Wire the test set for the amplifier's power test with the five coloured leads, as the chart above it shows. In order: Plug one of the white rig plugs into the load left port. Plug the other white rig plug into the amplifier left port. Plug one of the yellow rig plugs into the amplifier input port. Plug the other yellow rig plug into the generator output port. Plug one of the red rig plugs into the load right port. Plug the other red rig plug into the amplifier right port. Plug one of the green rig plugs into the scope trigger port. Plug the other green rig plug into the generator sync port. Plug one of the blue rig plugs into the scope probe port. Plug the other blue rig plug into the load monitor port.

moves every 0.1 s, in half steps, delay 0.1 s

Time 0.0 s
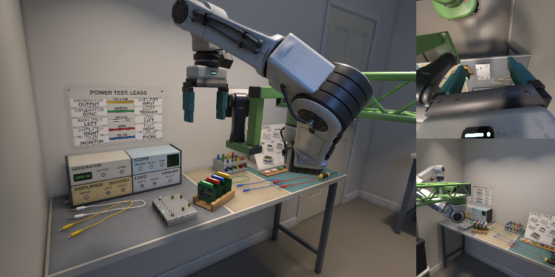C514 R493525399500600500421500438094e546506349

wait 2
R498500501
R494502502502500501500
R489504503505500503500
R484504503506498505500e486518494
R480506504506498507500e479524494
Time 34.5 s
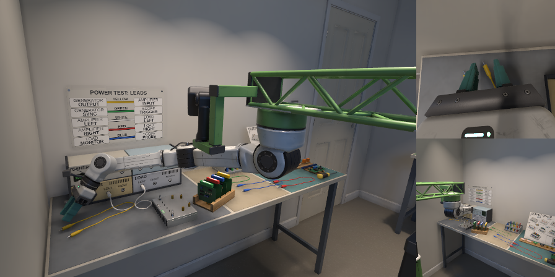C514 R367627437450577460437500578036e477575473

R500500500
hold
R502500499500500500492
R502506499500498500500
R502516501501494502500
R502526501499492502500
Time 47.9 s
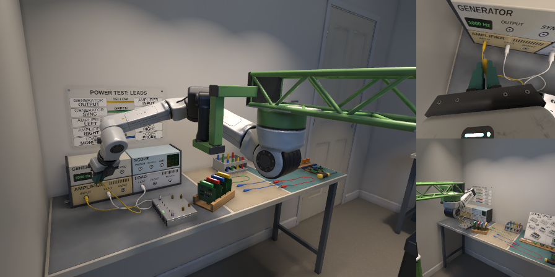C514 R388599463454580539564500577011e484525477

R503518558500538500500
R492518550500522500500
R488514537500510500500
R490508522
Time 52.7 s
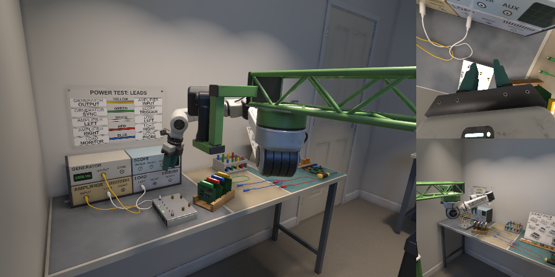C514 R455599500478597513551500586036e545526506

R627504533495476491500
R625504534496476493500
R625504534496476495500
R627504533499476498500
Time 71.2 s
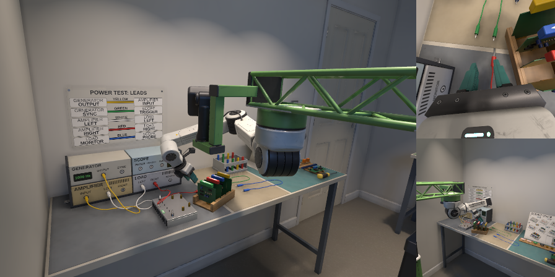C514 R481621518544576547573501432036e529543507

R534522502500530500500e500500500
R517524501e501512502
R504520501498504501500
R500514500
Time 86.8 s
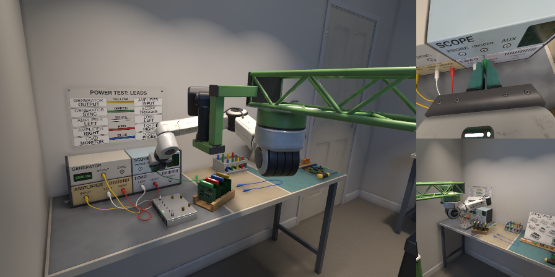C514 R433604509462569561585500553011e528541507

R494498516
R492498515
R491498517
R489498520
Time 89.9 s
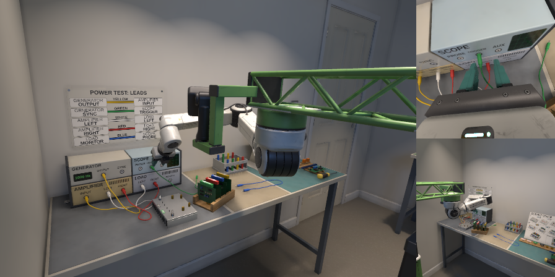C514 R440597510464570562587500550036e534535507

R616524530497522497500
R608532553495524497500
R595536572495524497500e581512499
R578542587495522497500e566516497
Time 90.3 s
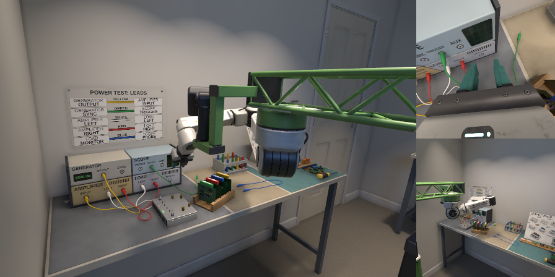C514 R463601516475572565593500536036e552536508

R561542599496522499500
R547544609496524499500
R538546612496522499500
R529546610496522499500
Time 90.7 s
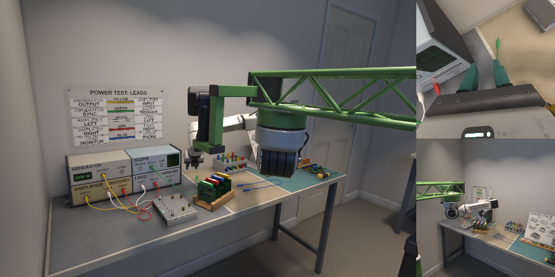C514 R477611537487575565598500519036e563541508

R523544606498520499500
R514544581498516499500
R508542554498510501500
R504534526
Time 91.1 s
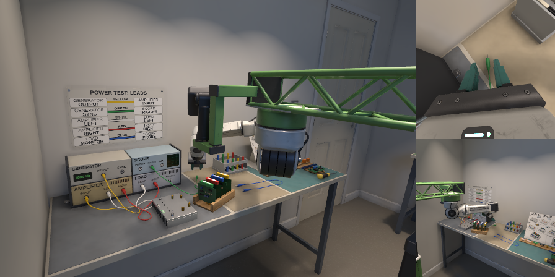C514 R482622560498577564600499504036e561552509

R500522508
R498512501
R498510499
hold
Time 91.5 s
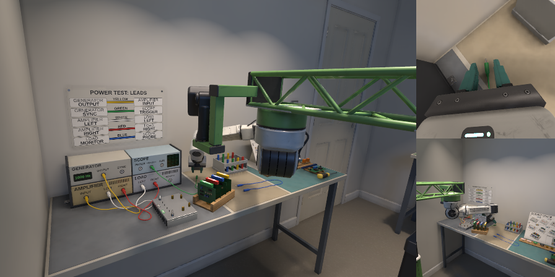C514 R483626563498577564600500503036e561554509

hold
hold
R500510500500504500486
R500520500500506500500
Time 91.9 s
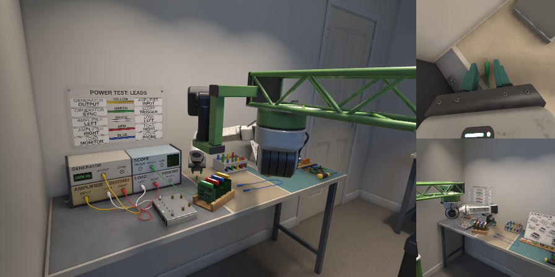C514 R483627562498577564600500503036e560554509

R500530500500506500500
R501532502
R500528500500502500500
R500518500
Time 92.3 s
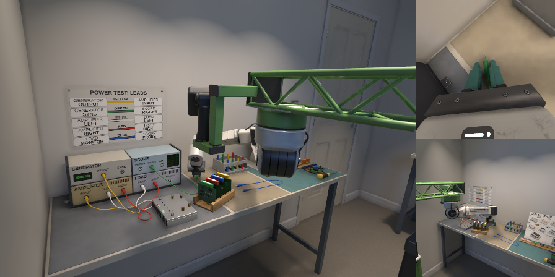C514 R482634563501577564600500499022e558558509

R500508500
hold
hold
R499500498500500500478
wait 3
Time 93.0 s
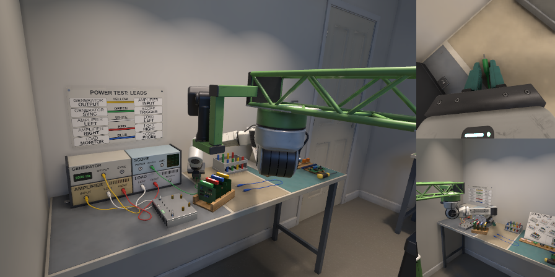C514 R482636562501577564600500499022e558560509

hold
hold
hold
hold
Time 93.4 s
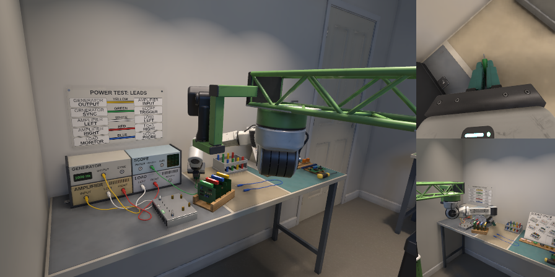C514 R482636562501577564600500499011e558560509

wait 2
R500486500
R499470498
R502444491500498500500e511460501
R502422480500496500500e516446499
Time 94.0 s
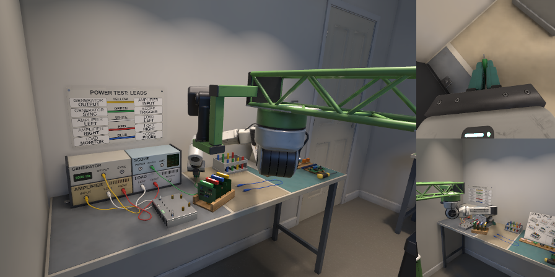C514 R482631562501577564600500499011e558558509

R502404464500492500500e527434494
R502394451500488500500
R502388443500486500500
R499388440500484500500
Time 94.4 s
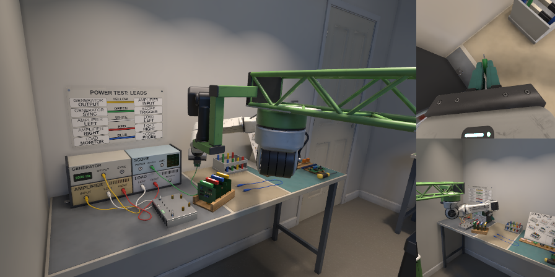C514 R483607552495576564600500508011e566541507

R485400436499484498500
R467412433499486498500
R442432425500486500500
R424448421500486500500
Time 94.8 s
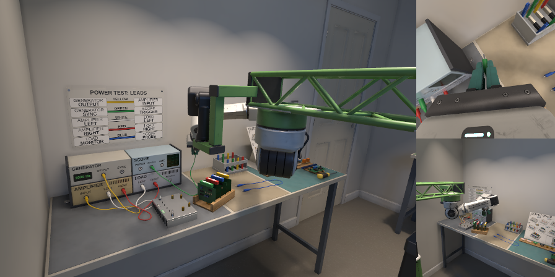C514 R478590540489576564599500517011e567531505

R413458418500484500500
R410464416502484501500
R409476419502484501500
R405492420502484501500
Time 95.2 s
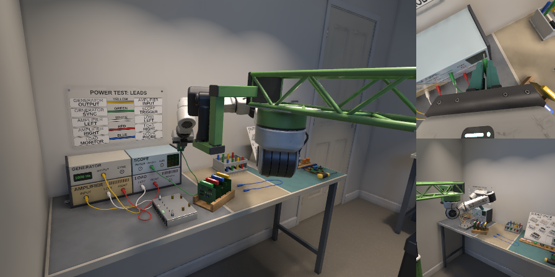C514 R460582522481576563596500528011e552525505

R404514424500484500500
R403532429496486499500e400514493
R402542431496486499500e398520487
R402544429498486501500e399534484
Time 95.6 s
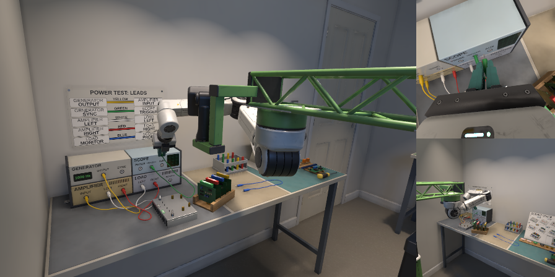C514 R440586506475576560592500539011e532526504

R403548429500484500500e399538478
R405548433500484500500
R409546440500486500500
R414544451500488500500
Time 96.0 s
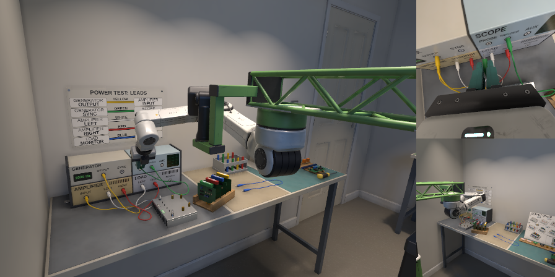C514 R419596491469577556587499549011e510533499

R430536477501492502500
R451528502501494502500
R472518517
R484508517
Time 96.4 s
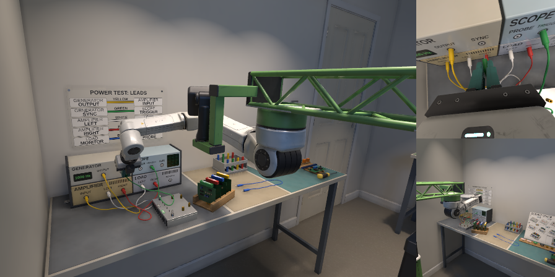C514 R406604487466577555585499553011e497540493

R491502513
R495500510
hold
hold
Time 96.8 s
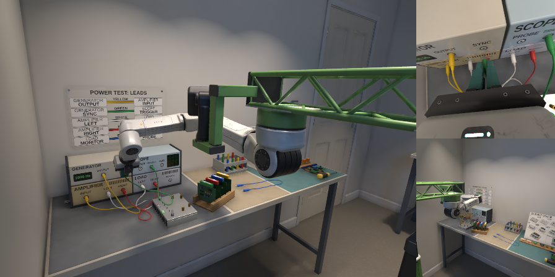C514 R404604490466577555584500554011e497542493

R500498500
hold
R499498502
R498498507
R496498514
R493498517
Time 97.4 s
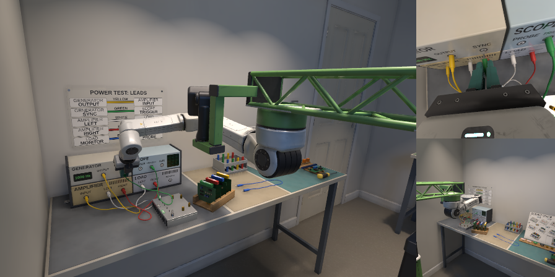C514 R403604491466576555584500554011e497542493

R491498517
R491498517
R490498522
R487498527
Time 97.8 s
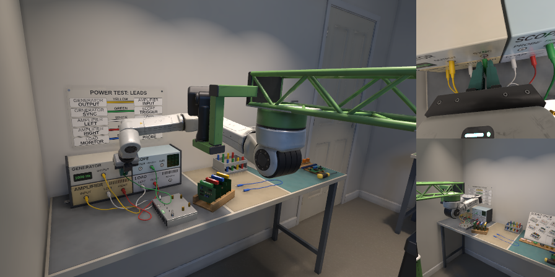C514 R401604494466577554584500554011e497542493

R486496529
R488498529503502503500
hold
hold
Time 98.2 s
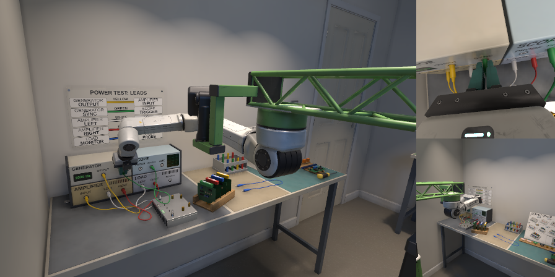C514 R400604496467578552585500553011e496543493

R495498512
R499498502506500505510
R499498502505500503500
R499498502
hold
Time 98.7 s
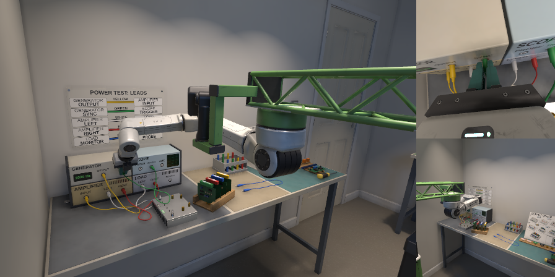C514 R400604496466577554585500553013e496543493

hold
hold
hold
R504490493500500500515
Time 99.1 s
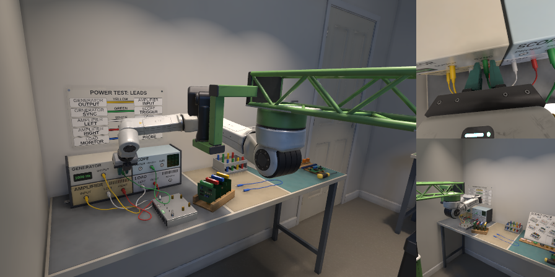C514 R400604496466577554585500553021e496543493

R511480486
R526468482500496500500
R545464482500492500500
R574472495500484500500
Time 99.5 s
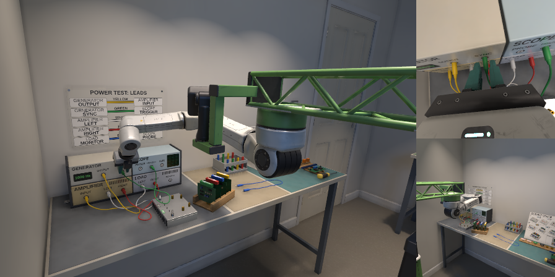C514 R403600493465577554584500554021e498540494

R595486511500474500500
R613498522500468500500
R621502526500466500500
R621504528499464498500
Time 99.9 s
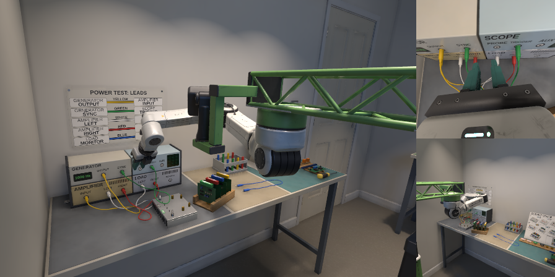C514 R421597495456576548574500568031e520535503

R622504530499464498500e670498516
R624504530498464501500e675498498
R624504530498464501500
R624504530500464500500
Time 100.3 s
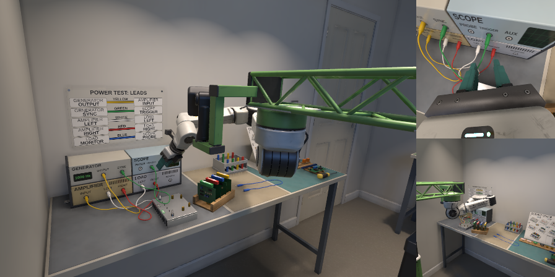C514 R447597501446577535554500584036e556534508

R623504528500464500500
R621504528498466501500
R617504529498466501500
R617504529500466500500
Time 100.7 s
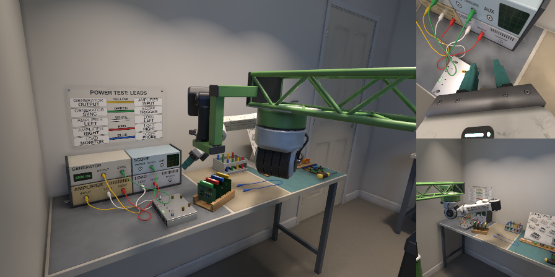C514 R477598508438577518527500596036e598541495

R617504529500464500500
R619506529500464500500
R623508528500464500500
R623514526500464500500
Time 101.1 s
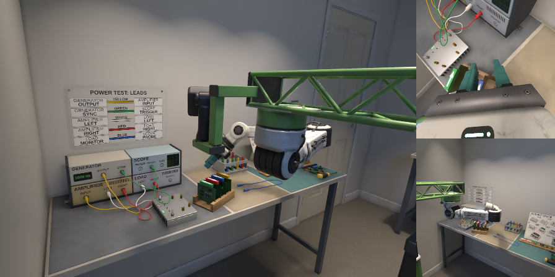C514 R499599514436577503506500600036e614553483

R619526527500464500500
R614544526499466498500
R610560525501466498500
R605570523501468498500
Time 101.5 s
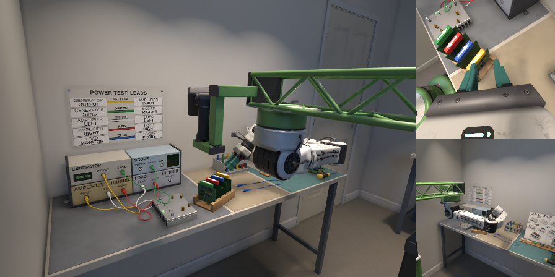C514 R524604520436576487481500598036e623566472

R599574523499472498500
R579570518499478498500
R554564513501482498500
R529548506
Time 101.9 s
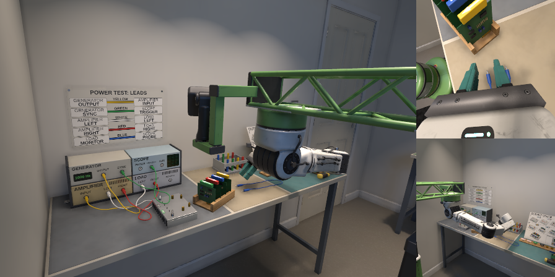C514 R545618525439576475462500592036e623574469

R511530503499496496500
R502518501
R500514500
hold
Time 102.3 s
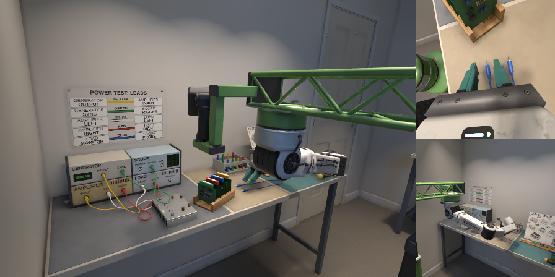C514 R549626526442576472457500590036e622577469

hold
hold
R502510501500500500486
R505522503
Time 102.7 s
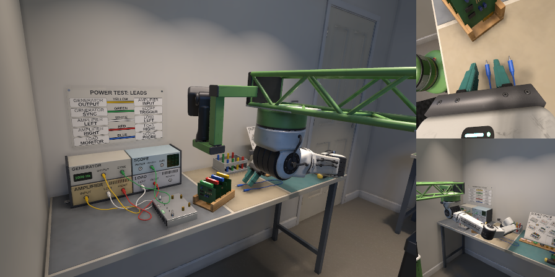C514 R549627526442577472457500590036e622577469

R506530505
R503532503502502499500
R501528502
R500520500
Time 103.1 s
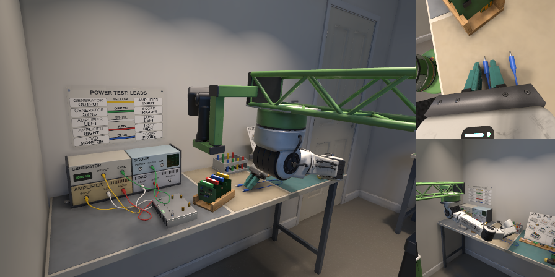C514 R549634526442577473458500591022e621580469

R500510500500500500500
hold
hold
R500500500500500500478
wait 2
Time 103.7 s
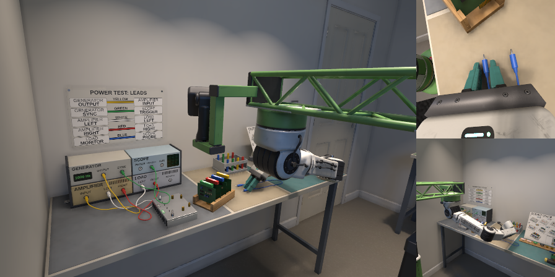C514 R550636527442577473458500591022e621582469

hold
hold
hold
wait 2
R500486500
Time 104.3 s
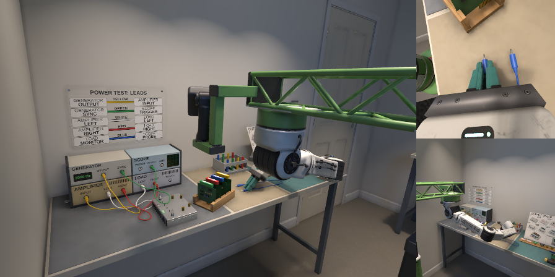C514 R550636527442577473458500591010e621582469

R496472501
R486450508503500495500
R468434520505500488500
R445424533507502481500
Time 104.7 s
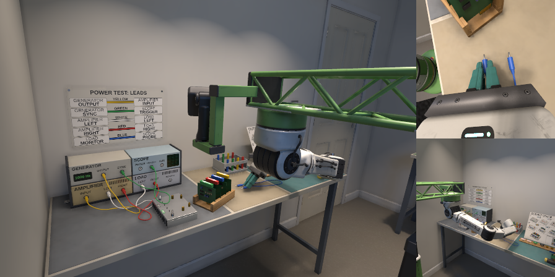C514 R548630527443578474458500591010e621578470

R426424545510502476500
R412428554513502475500
R406434555513502475500
R403438554511504476500
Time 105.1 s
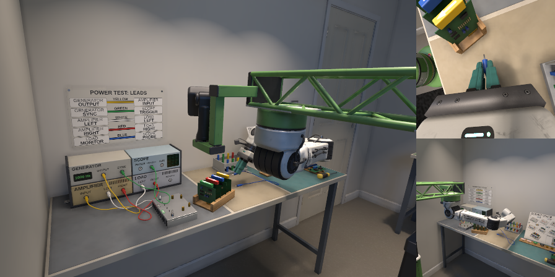C514 R534614536456588480459500591010e612563484

R402438548510506476500
R401436532509512481500
R400432513507518483500
R398426495506524486500
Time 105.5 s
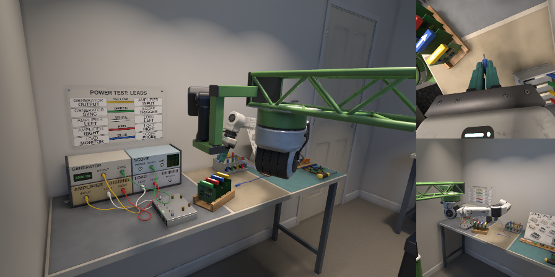C514 R512601546471595488464500593010e592547499

R395424484505526488500
R396424479502528491500
R396426479501528496500
R396438473500530500500
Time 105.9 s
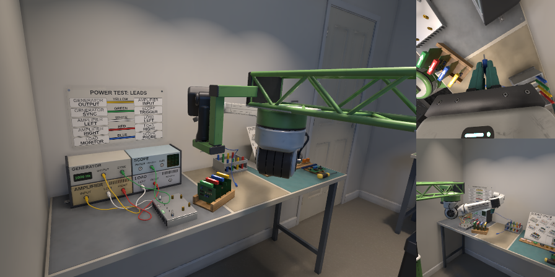C514 R490585543479598496482500598010e574532504

R398454466501534504500e432460502
R402486450500540508500e451468498
R408516436502546512500
R414540428503552518500e473492500
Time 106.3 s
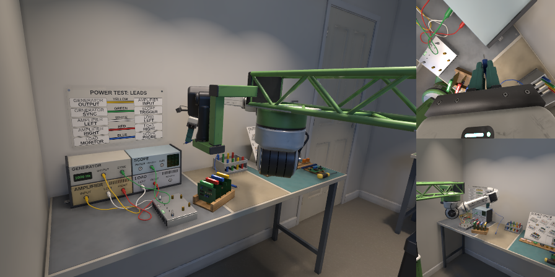C514 R468576535476597502507500600011e559524504

R416548423506554519500e470506505
R418550422508552520500e457498502
R419548424511550522500e440480495
R426548426513550523500e426496497
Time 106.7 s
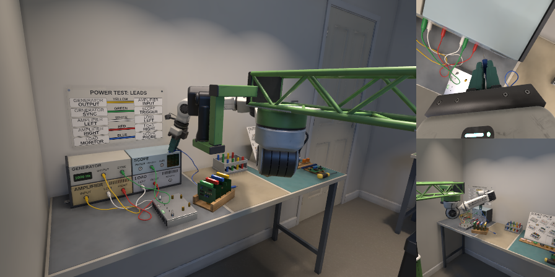C514 R448587517466592519547499588011e548521504

R430546427515548521500e414528505
R429546431516548520500e397548504
R429546438520548519500e376540489
R435540459519538515500
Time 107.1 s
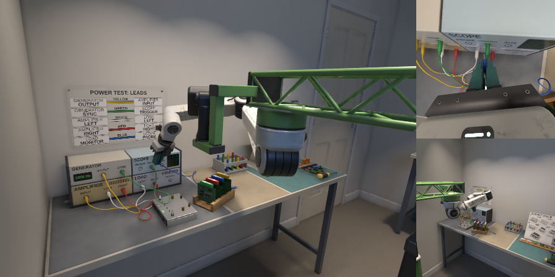C514 R435596503463585538572500570011e533527504

R448532486514526511500
R466524510506514505500
R480514516502506501500
R488504516
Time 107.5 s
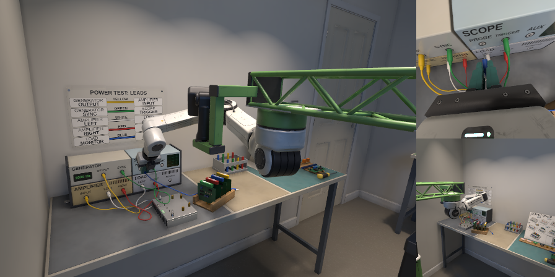C514 R423604499466577554584500554011e515532501

R493500512
R498500507
hold
R501500502
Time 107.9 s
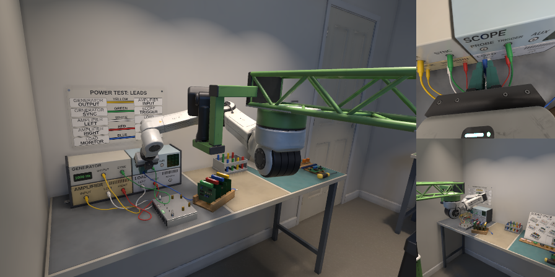C514 R421604501466577554585500553011e514533500

hold
hold
hold
R498498507
R496496514
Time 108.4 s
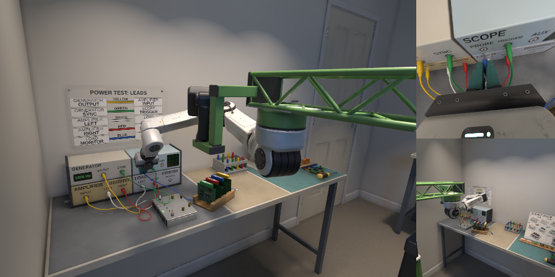C514 R421604502466577554585500553011e514533501

R494496516
R492498515
R491500517
R488498522
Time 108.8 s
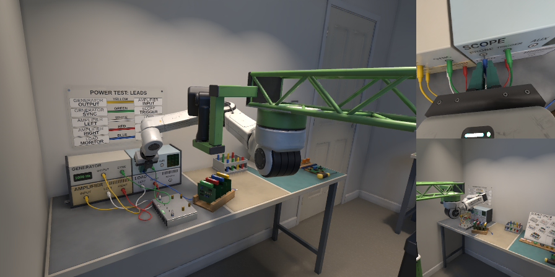C514 R420604505466577554585500553011e514534501

R490496528
R490496530
R490496530
hold
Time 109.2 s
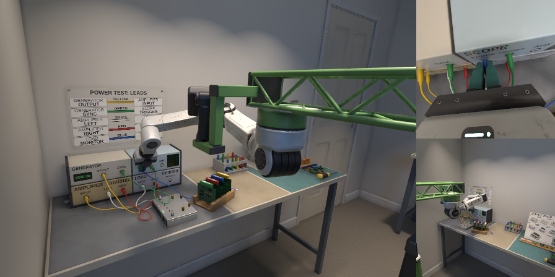C514 R418604507467578552584500554011e514535501

hold
R497496511
R499498502507502504510
R500498500
